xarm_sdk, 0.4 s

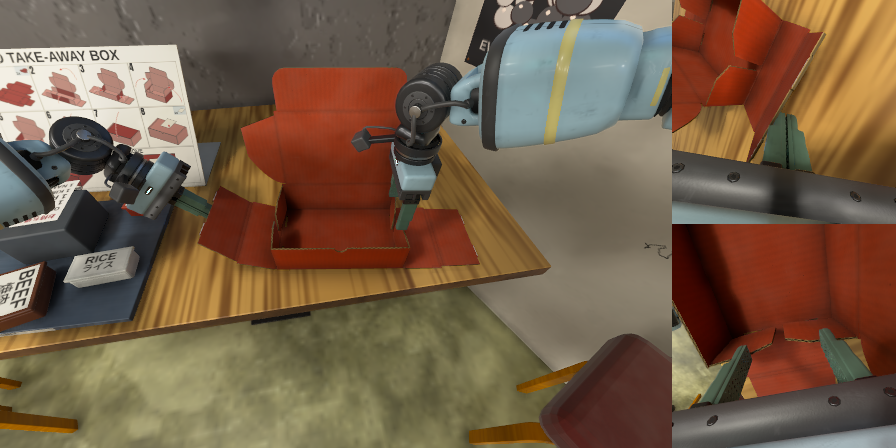R 581 -119 84, 1 2 -100, 100 2 1, 75. L 581 246 66, 2 -68 -73, -28 70 -66, 0. Base. Head 0 50. Camera 224 1 457, 64 0 -77, 0 -100 0
right.set_servo_cartesian([580.9, -119.1, 83.7, 179.5, -1.0, 91.4])
right.set_gripper_position(579)
left.set_servo_cartesian([581.4, 246.5, 65.5, -137.9, -10.1, -167.4])
left.set_gripper_position(2)
base.move(0.0, 0.0, 0.0)
head.move(0.0, 50.1)

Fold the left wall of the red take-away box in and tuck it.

right.set_servo_cartesian([579.5, -120.6, 67.8, 180.8, -1.0, 91.5])
right.set_gripper_position(587)
left.set_servo_cartesian([596.4, 209.2, 90.3, -134.1, 3.7, -176.3])
left.set_gripper_position(465)
base.move(-0.1, 0.2, 0.0)
